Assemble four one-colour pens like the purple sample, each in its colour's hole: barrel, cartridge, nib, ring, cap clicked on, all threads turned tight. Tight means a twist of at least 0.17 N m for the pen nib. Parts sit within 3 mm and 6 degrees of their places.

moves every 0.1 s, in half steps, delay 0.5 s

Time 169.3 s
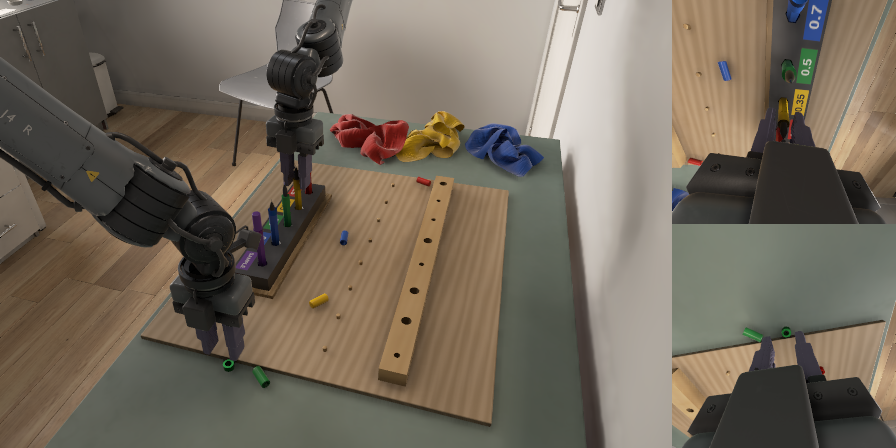C537 R456647372500600500405500530030e400524359 L478635464498600499404498528024e505545542

L499500498500392500500e456500499
L500500500500392500500
L502502499502392499500
L499502498502392499500
L499500498502396499476
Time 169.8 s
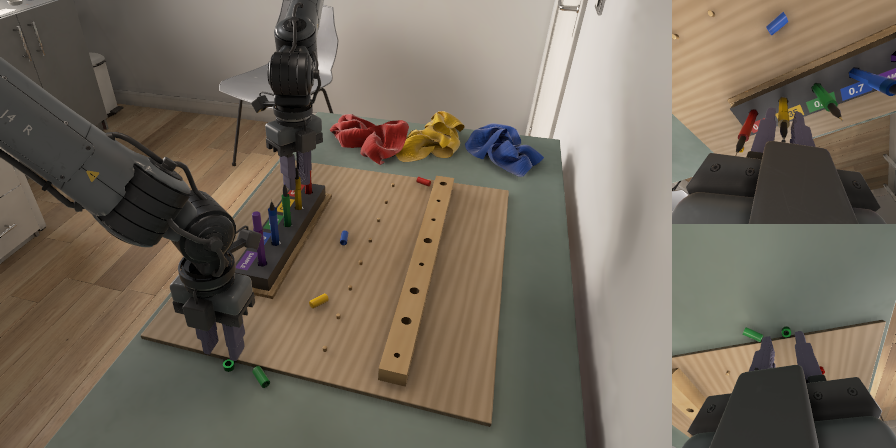C537 R456647372500600500405500530030e400524359 L478635464499600499429498430024e490545547

L500500500502414499500
L502500499502436499500
L502500499502466499500
L501500502500490500500e502502499
L501500502e508502504
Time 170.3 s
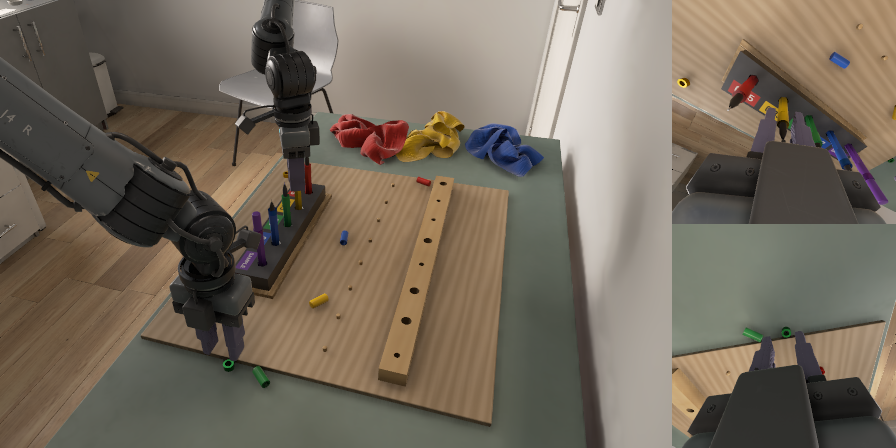C537 R456647372500600500405500530030e400524359 L477635463499600499526499403024e474545545

Le504500501
hold
hold
hold
L500500500500526500500
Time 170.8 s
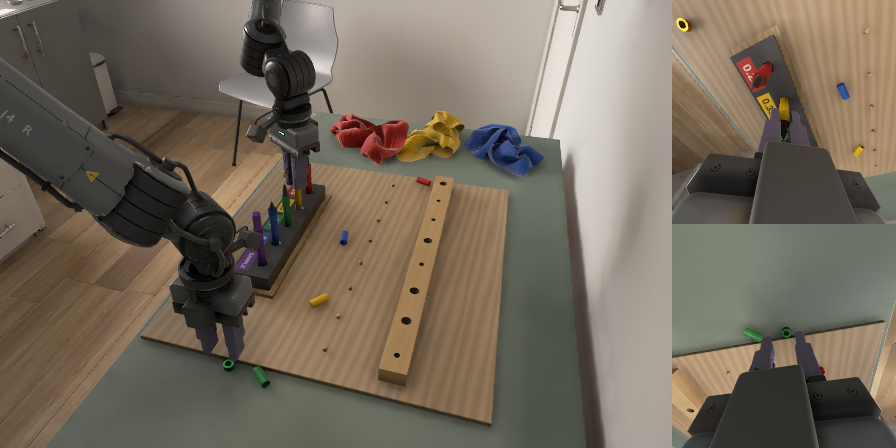C537 R456647372500600500405500530030e400524359 L478635464500600500562500422014e464544542

L500500500500556500500
L500500500500582500500
L500500500500602500500
L502500499500610500500
L502500499500610500500
L502500499500610500500
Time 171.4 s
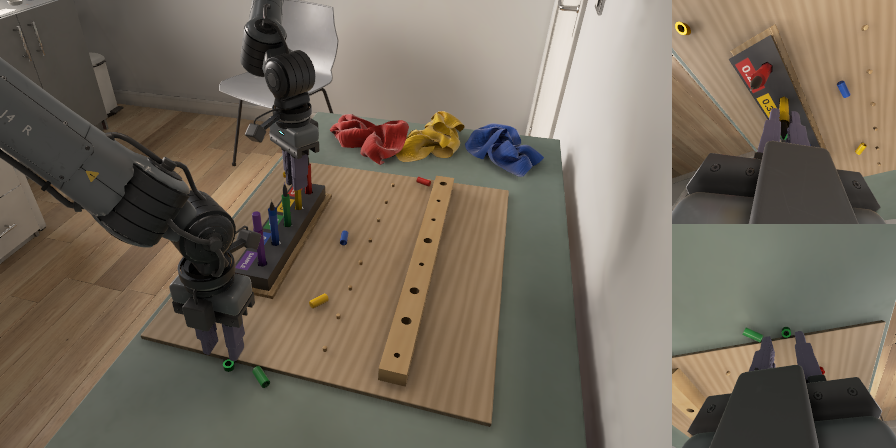C537 R456647372500600500405500530030e400524359 L477635463500600500555500417014e467544543

L502500499500610500500
L501500497499612498500
L501500497500612500500e564500490
L501500497500610500500
L501500497498610501500
